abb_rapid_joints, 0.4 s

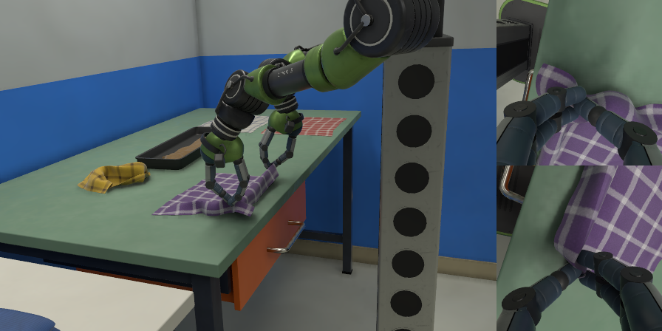R joints -34 -34 110 4 -94 9, 220 -127 847, 34 17 -93, 85 37 38, 0, tips 0 -6 147, 12 6 148, -12 6 148. L joints -34 -35 109 -27 -48 -122, 249 133 845, -7 -10 -99, 99 15 -8, 0, tips 0 3 144, 12 -2 144, -12 -7 147. Torso joints 787. Base. Camera -69 1060 1204, 27 -92 -28, -96 -27 -5
T_ROB_R: MoveAbsJ [-33.9,-33.5,110.3,3.8,-94.2,9.5], vmax, fine, tool0;
T_ROB_R: g_MoveTo 0.0;
T_ROB_R: Set_thumb [0.0,-6.2,146.6];
T_ROB_R: Set_index [11.5,5.7,147.9];
T_ROB_R: Set_middle [-11.5,6.3,148.0];
T_ROB_L: MoveAbsJ [-33.8,-34.7,109.4,-27.3,-47.9,-121.8], vmax, fine, tool0;
T_ROB_L: g_MoveTo 0.0;
T_ROB_L: Set_thumb [0.0,3.3,144.1];
T_ROB_L: Set_index [11.5,-2.4,144.3];
T_ROB_L: Set_middle [-11.5,-6.5,147.0];
Set_torso [787.3];
Set_base [0.0,0.0,0.0];

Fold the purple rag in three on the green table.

T_ROB_R: MoveAbsJ [-29.5,-31.0,107.2,2.0,-92.9,5.3], vmax, fine, tool0;
T_ROB_R: Set_thumb [0.0,12.0,137.1];
T_ROB_R: Set_index [11.5,-9.0,141.2];
T_ROB_R: Set_middle [-11.5,-9.1,141.1];
T_ROB_L: MoveAbsJ [-31.3,-32.3,105.9,-28.8,-44.3,-122.4], vmax, fine, tool0;
T_ROB_L: Set_thumb [0.0,-9.3,137.5];
T_ROB_L: Set_index [11.5,4.1,141.2];
T_ROB_L: Set_middle [-11.5,6.9,140.7];
Set_base [0.0,0.1,0.0];
